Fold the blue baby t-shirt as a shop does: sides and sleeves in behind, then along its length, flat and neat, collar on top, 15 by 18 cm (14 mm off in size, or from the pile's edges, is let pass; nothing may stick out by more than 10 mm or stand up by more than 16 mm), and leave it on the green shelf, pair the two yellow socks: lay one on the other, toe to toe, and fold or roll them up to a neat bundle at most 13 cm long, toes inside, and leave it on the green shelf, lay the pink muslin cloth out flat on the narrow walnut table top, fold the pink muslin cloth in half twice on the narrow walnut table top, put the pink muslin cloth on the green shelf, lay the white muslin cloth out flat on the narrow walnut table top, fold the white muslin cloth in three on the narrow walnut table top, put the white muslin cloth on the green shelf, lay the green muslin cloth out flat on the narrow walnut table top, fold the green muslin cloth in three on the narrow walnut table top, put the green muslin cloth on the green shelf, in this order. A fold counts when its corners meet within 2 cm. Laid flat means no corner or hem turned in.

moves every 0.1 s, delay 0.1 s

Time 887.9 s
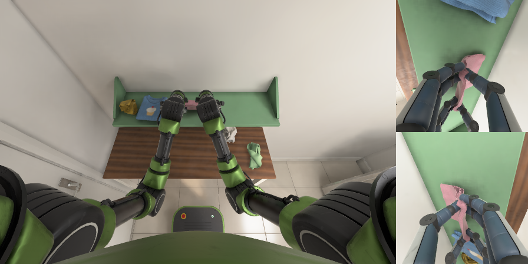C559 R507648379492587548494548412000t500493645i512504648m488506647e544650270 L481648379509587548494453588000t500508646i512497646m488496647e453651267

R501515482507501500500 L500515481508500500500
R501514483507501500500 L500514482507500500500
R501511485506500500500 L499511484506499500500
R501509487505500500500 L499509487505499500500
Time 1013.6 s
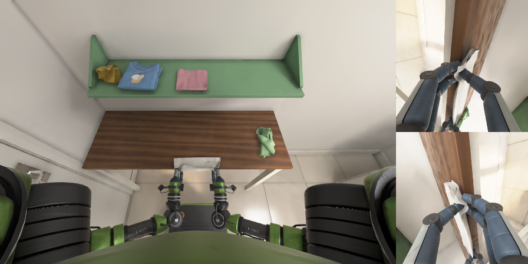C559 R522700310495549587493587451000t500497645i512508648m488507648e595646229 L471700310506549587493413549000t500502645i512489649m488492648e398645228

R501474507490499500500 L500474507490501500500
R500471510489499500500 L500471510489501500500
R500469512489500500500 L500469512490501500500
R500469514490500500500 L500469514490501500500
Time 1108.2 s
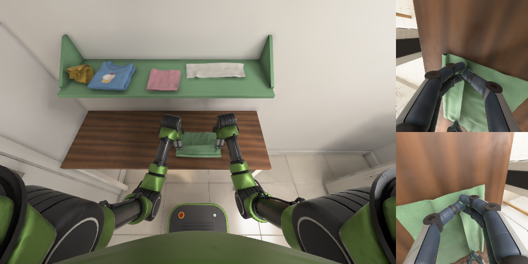C559 R528698344493594466496466406000t500497646i512503646m488506648e549654263 L471699342507594466496535594000t500505646i512497647m488497646e448655261

Rt500521487i500487493m500482490 Lt500479488i500516491m500514492
R500498500t500503495i500501498m500498496 L500498500t500496495i500500497m500499498
Rt500488499i500512500m500510498 Lt500513499i500485500m500485500
R500497500t500482500i500518501m500517500 L500497500t500520500i500478500m500479501
R500497500t500480501i500520502m500522500 L499497500t500523501i500478500m500477502
R500496500t500482501i500517501m500516501 L500496500t500515501i500485500
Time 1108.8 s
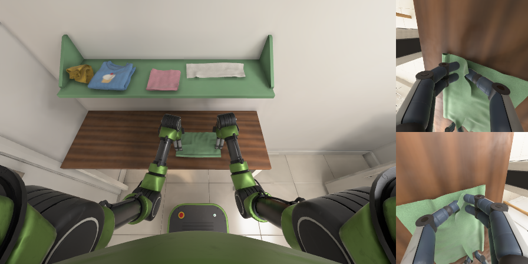C559 R528698345493594466496466406025t500479645i512520646m488522647e549654264 L471698342507594466496535594030t500524645i512477646m488478647e448654261

Rt500490501i500509501m500508500 Lt500506500i500493500m500493500
R500497500t500496500i500504500m500502500 L500497500i500498500
R500497500 L500497500
R500497500 L500497500
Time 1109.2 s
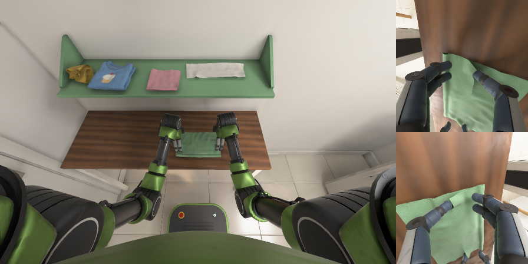C559 R528697345493594466496466406037t500473645i512526647m488527647e549654264 L471697342507594466496534594037t500528645i512473646m488473647e449654262

R500497500 L500497500
R500497500 L500497499
hold
L500498499
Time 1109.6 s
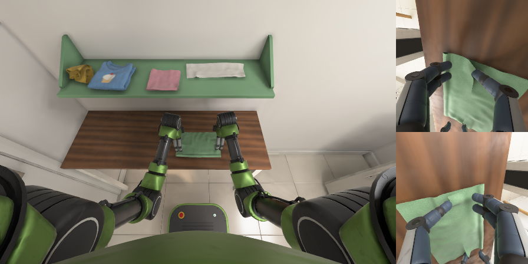C559 R528696345493594466496466406036t500473645i512526646m488527647e549654264 L471696342507594466496534594037t500528645i512473646m488473647e449654262

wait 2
L499500501
R500499500 L499500503
R500498502 L498500507
R500497503 L498499510
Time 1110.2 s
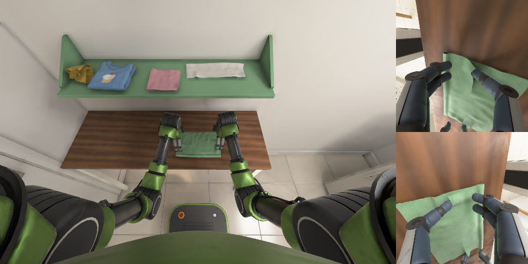C559 R528696345493594466496466406036t500473645i512526646m488527647e549654265 L471696343507594466496535594037t500528645i512473646m488473647e449654263

R500495504502500500500 L497497512502500500500
R500491504504500500500 L498493512504500500500
R499487501507500500500 L499487507507500500500
R498484496509500500500 L500482500509500500500
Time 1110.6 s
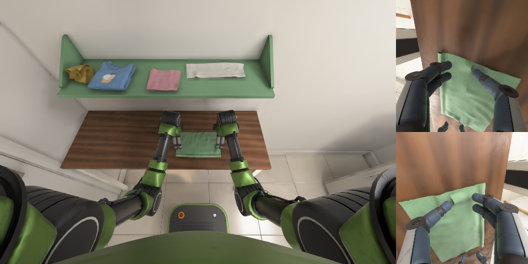C558 R532695348493595468495468405036t500473645i512526646m488527647e553655266 L474696348507594468496533594037t500528645i512473646m488473647e453654266

R497484487510500500500 L501481489511500500500
R497485480511500500500 L502483480511499500500
R497489476510500500500 L502488475510499500500
R497494475509500500500 L502493475509500500500
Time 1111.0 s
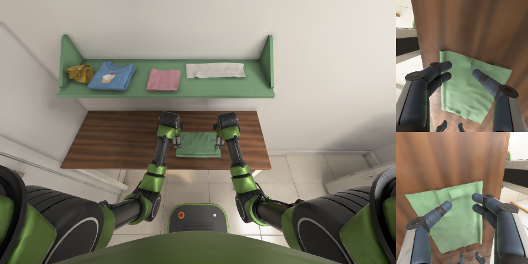C559 R531691345493598479495479402036t500473645i512526646m488527647e554656257 L475691346507597479496522598037t500528645i512473646m488473647e451656258

R496498477507500500500 L503498476507500500500
R497501478505500500500 L502501478505500500500
R497503481504501500500 L502503481504500500500
R497504483503500500500 L502503483503500500500
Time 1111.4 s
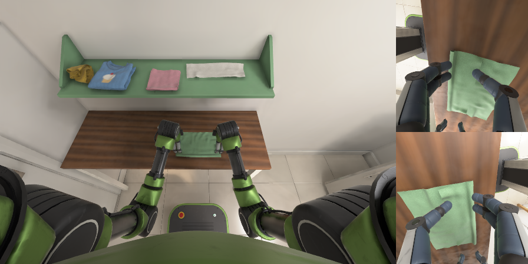C559 R526689336493599487495487401036t500473645i512526646m488527647e553657247 L471689337507599487495513599037t500528645i512473646m488473647e445657247

R498503487503500500500 L501503487503500500500
R499503490 L501502491
L500502494
hold
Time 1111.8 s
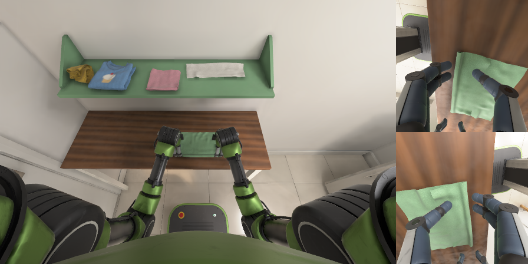C559 R525690333493599490495489401036t500473645i512526646m488527647e554657242 L471690334507599489495511599037t500528645i512473646m488473647e444657242

hold
hold
R499500498 L502500498
R497501498 L503501497
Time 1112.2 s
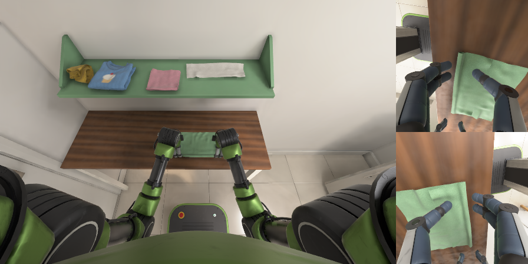C559 R525691333493599490495489401036t500473645i512526646m488527647e554657242 L471691333507599489495511599037t500528645i512473646m488473647e444657242

R494502497 L506502496
R492504497 L507504496
R490506496 L509506495
R490508495 L510508495
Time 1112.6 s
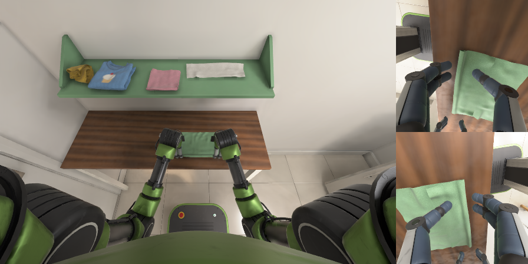C559 R523692332493599490496489401036t500473645i512526646m488527647e554657242 L474692332507599489495511599037t500528645i512473646m488473647e444657241

R490510495 L510510494
R492512495 L508512494
R495514495 L505514495
R497514496 L503514496
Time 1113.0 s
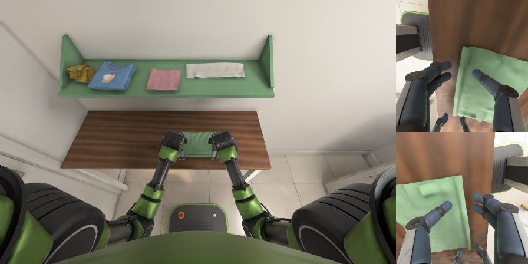C559 R520696330493599489495489401036t500473645i512526646m488527647e555657241 L476696331507599489495511599037t500528645i512473646m488473647e443657240

R499513497 L501513497
R499511498 L500511497
R500508498 L500508498
R500506499 L500506498
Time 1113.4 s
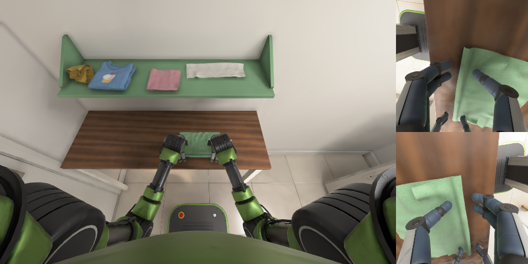C559 R520700330493599489496489401036t500473645i512526646m488527647e555657240 L476700330507599489495511599037t500528645i512473646m488473647e443657239

hold
hold
Rt500499501
Lt500501501
Rt500498501
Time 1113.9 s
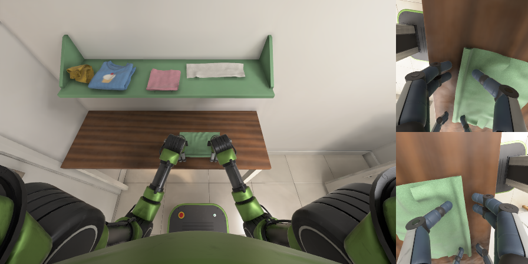C559 R520700331493599490495490401036t500474645i512526646m488527647e555657240 L477700330507599490495510599037t500527645i512473646m488473647e443657239

hold
R500502498
R500502497t500497501 L500503497
R500502495 L500503495
R500502492t500497501 L500503492
R500502488 L500503488499500500500t500501501
R500502485 L499503485
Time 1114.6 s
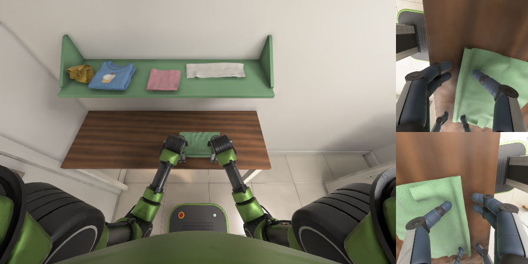C559 R520700329493599491495490401038t500471646i512526646m488527647e556657238 L477700329507599491495510599038t500528645i512473646m488473647e442657238

R501502482 L499503481
R501503479500500500500 L499503479499500500500
R500503478t500501500 L499503477
R500503477 L499503477499500500500t500499501
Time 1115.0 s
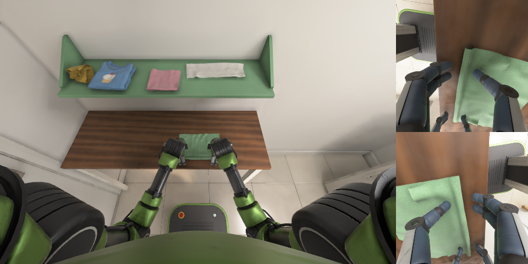C559 R520700325493599491495491401039t500470646i512526646m488527647e558656233 L477700325507599491495509599039t500529646i512473646m488473647e440656233

R500502478t500502500 L499503478500500500500
R500502480500500500500 L500503480t500498500
R500503481501500500500t500502500 L500504481501500500500
R500504482506501500500t500502500 L500505481505500500500
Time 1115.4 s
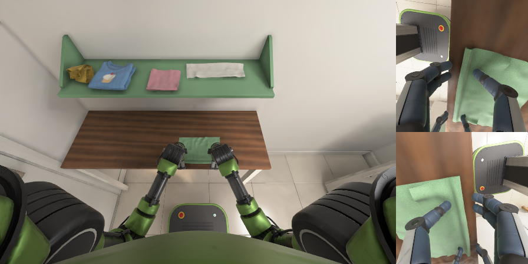C559 R520700319493599492495492400038t500471646i512526646m488527647e561656228 L477700319507599493495508600038t500529646i512473646m488473647e437656227

R500504482510501500500 L500506482510499500500t500498500
R500505482514501500500 L499506482514499500500
R500506483516501500500 L499507483516499500500
R500507485517500500500 L499507484516499500500
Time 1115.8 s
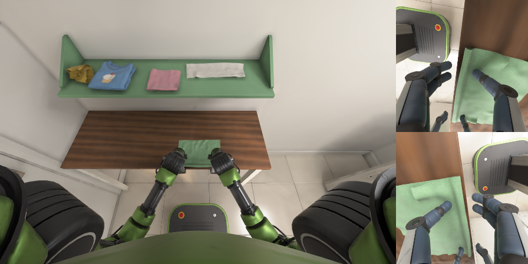C559 R520701313493600506494506400037t500472646i512526646m488527647e568653219 L477701313507600507494494600037t500528646i512473646m488473647e430653218

R500507486517500500500 L500508485516500500500
R500507487517500500500t500502500 L500508487516500500500
R500506488517500500500 L500507488517500500500t500498499
R500506489516500500500 L500507489516500500500
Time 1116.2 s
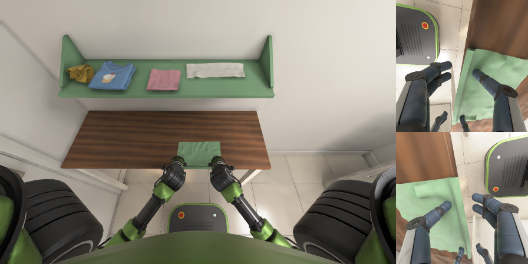C559 R520702310493597523494522403037t500472646i512526646m488527647e579649214 L477702310507597523494478597038t500528646i512473646m488473647e420649212

R500505490515500500500 L500506490515500500500
R500505492512501500500 L500505492512500500500
R499504494510500500500 L500504493510500499500
R500503496508500500500t500502499 L500504495508500499500t500498500
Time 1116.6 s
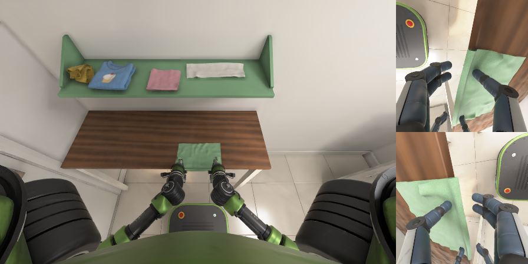C559 R520704308493592538493537408037t500472646i512526646m488527647e587646214 L477703308507592538494462592038t500528645i512473646m488473647e411646212

R500502497506500500500 L500503497506500499500
hold
R500501499
Lt500497500
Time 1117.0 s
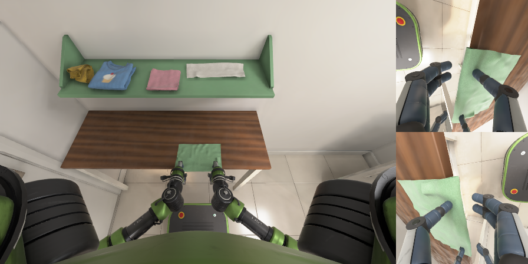C559 R520704307493590544493543410036t500474645i512526646m488527647e590646215 L477704307507590544493456590038t500528645i512473646m488473647e409645213

Rt500500501
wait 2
R500501500501500500500t500499500 L499502499501500501500
R500501500502500500500 L499502499502500501500
R501501499505500500500 L498502499504500501500
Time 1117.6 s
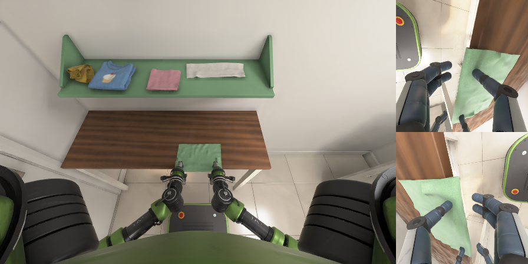C559 R520704307493589545493544411036t500473646i512526646m488527647e590646215 L477704307507589545494455589037t500528646i512473646m488473647e408645213

R501501499507500500500 L498502499507500500500
R502501499510500500500 L498502499510500500500
R502501499513499499500 L498502498512500500500t500498499
R502501498515500499500 L498502498515500500500
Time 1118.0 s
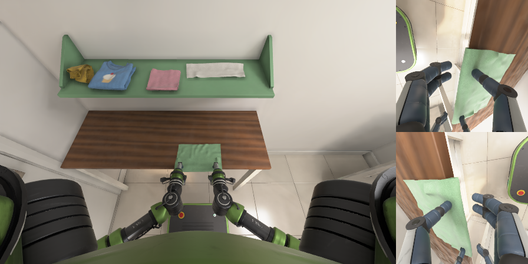C559 R521704307494585553493553415037t500472646i512526646m488527647e593645217 L476704307507584553494447585036t500526646i512473646m488473647e405644215

R501501498517500499500 L498501498517500500500
R500502499518500500500 L499502499518500500500t500501500
R500503499519500500500 L500502499518500500500t500502501
R499503500519500500500 L501504500519499500500
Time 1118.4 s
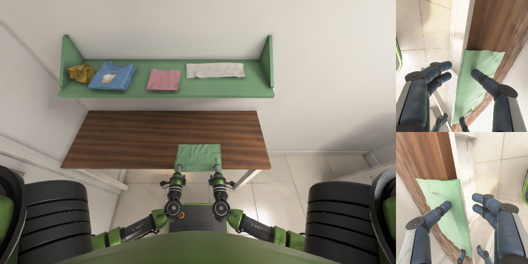C559 R521705307494573568494568427037t500472646i512526646m488527647e597645224 L476705307506573568494432574036t500526645i512473646m488473647e401644221

R499504500519500500500 L501504500519499500500
R499505500519500500500 L501505500519499500500
R500505501519500500500 L500504501519500500500
R500504502518501500500 L500504502519500500500
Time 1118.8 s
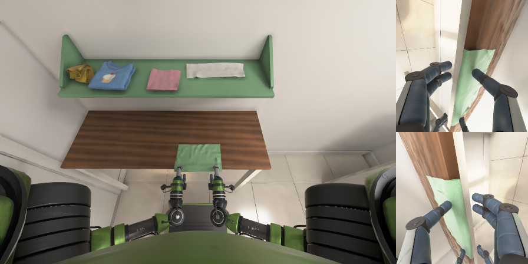C559 R521706307494557582494581442037t500472646i512526646m488527647e596646230 L476706307506558582493419558037t500527646i512473646m488473647e402646228

R500503503518501500500 L500503503518500499500
R500502504517501500500 L501503505517500499500
R499502506516500500500 L501502506516499499500
R500501506513500500500 L500500506513499500500
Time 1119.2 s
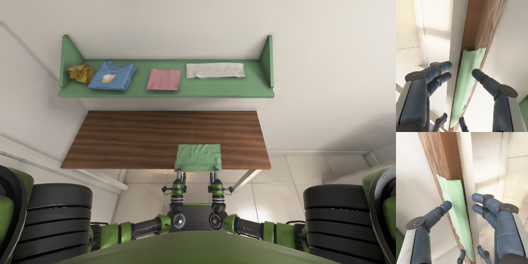C559 R521706309495541591493591459037t500472646i512526646m488527647e590649233 L476706309506541591493409541037t500527646i512473646m488473647e407649231

R500499506509500500500 L500499506509499500500
R500497504506500500500 L500497504506500500500
R500496503 L500497503503500500500
R500496502 L500496502
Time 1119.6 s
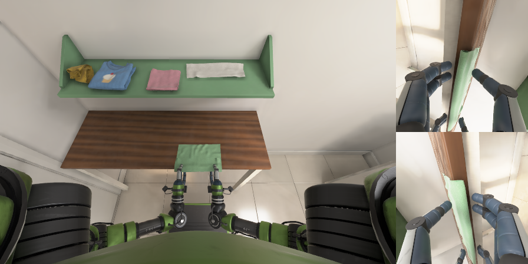C559 R521705310495533594493594467037t500472646i512526646m488527647e587650232 L476706310505533594492406533037t500527646i512473646m488473647e410650230

R500496501500500500500 L500496501500500500500
R500495500498500500500 L500495501498500500500
R500493500497500500500 L500493500497500500500
R501491500495500500500 L499491500496500500500
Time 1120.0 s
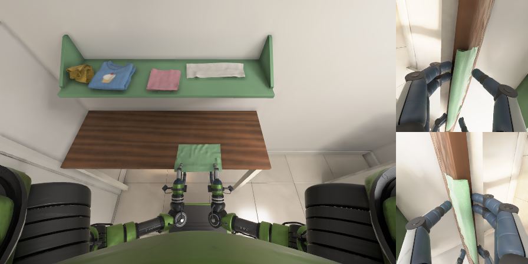C559 R521704311495534594493594466037t500472646i512526646m488527647e588650231 L476704311505534594493406534037t500527646i512473646m488473647e410650230

R502489500494500500500 L499489500494500500500
R505488500493500500500 L496488500493500500500m500501500
R507488500492500500500 L495488500492500500500
R509490500493500500500 L492490500492501500500
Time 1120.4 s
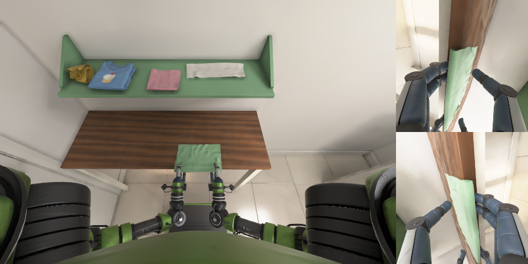C559 R522701311495541591493591459037t500472646i512526646m488527647e592648229 L475701311505541591492409541037t500527646i512473646m488473647e406648227

R510493500494500500500 L492493500494501500500
R510496500496499500500 L491496500496500500500
R509498499 L493498499498500500500
R507499499499500500500 L494499499
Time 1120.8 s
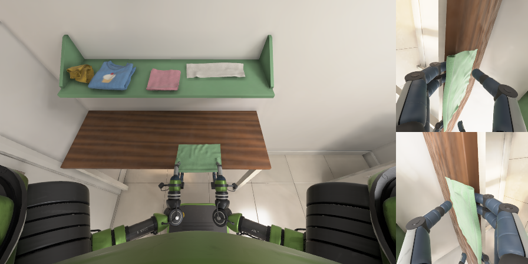C559 R525699311494546589493588454037t500472646i512526646m488527647e596645225 L472699311506546589493412546037t500527646i512473646m488474647e403646224

R505500499499500500500 L496499499499500500500
R503500500
L499500500
hold
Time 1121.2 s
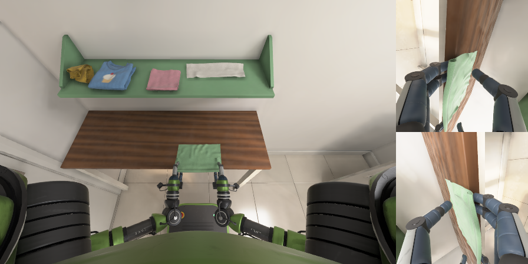C559 R526699311494547588493588453037t500472646i512526646m488527647e596645224 L471699311506547588493412547037t500527646i512473646m488474647e402645223

hold
hold
R500500499t500505500i500495500m500495500 L500500499t500494500i500505500m500505500
R500500498 L500500498
R500501498t500505500m500495500 L500501498t500494500m500505500
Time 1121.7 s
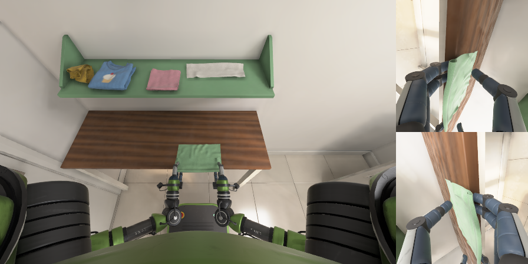C559 R526699311494547588493588453031t500476646i512523646m488524647e597645224 L471699311506547588493412547030t500524646i512476646m488476647e402645223

R500502498t500505500i500495500m500495500 L500502498t500494500i500505500m500505500
R500503498t500505500i500495500m500495500 L500503498t500494500i500505500m500505500
R499503497t500505500m500495500 L500503497t500494500m500505500
R499503497t500505500i500495500m500495500 L501503497t500494500i500505500m500505500
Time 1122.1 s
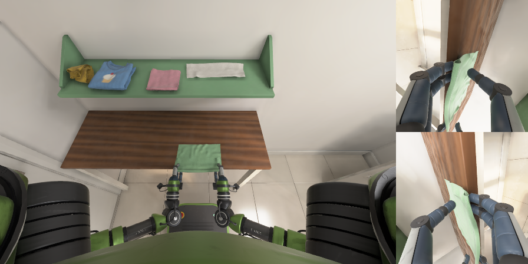C559 R526700310494547588493588453020t500481646i512518646m488518647e597645225 L471700310506547588493412547018t500517646i512481646m488482647e401645224

R499503497t500505500i500495500m500495500 L501503497t500494500i500505500m500505500
R500503498t500505500i500495500m500495500 L501503498t500494500i500505500m500505500
R500503498t500505500i500495500m500495500 L500503498t500494500i500505500m500505500
R500504498t500505500i500495500m500495500 L500503498t500494500i500505500m500505500
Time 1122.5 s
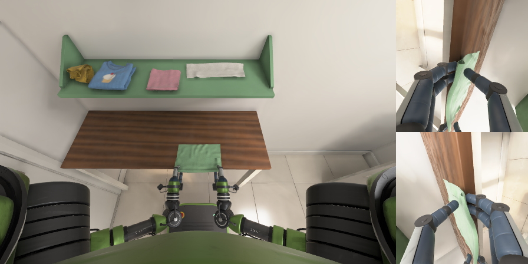C559 R526701309494547588493588453009t500487646i512513647m488513647e597645227 L471701309506547588493412547006t500510646i512486647m488487647e401645225

R500504497t500505500i500495500m500495500 L500503497t500494500i500505500m500505500
R500504497t500505500i500495500m500495500 L500503497t500494500i500505500m500505500
R500503497t500505500i500495500m500495500 L500503497t500495500i500505500m500505500
R500502498t500505500i500495500m500494500 L500503498i500505500m500506500
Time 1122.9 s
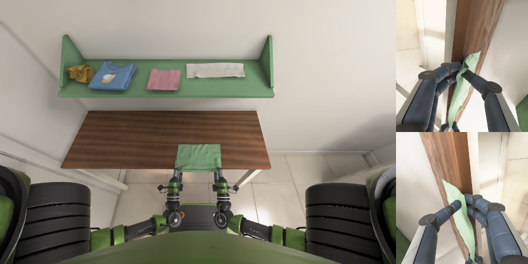C559 R526702309494547588493588453000t500492646i512508647m488508647e597645228 L472702309506547588493412547000t500505647i512491647m488491647e401645227

Rt500505500i500495500m500494500 Lt500497499i500506500m500507499
R499501499t500506500i500494500m500494500 Li500507499m500508498
Rt500503499i500498499m500497499 Li500508499m500508498
Rt500513494i500490496m500489495 Lt500490496i500506497m500508497
